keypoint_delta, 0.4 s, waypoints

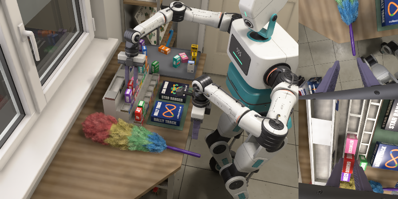R -99 1093 1311, -5 98 -20, 97 0 -25, 27. L 191 1058 960, 0 100 0, 25 0 97, 50. Base. Camera 1255, 0 67 74, 100 1 0

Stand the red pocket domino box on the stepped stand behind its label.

R500516500504500499495500501 L500500500 B500500500
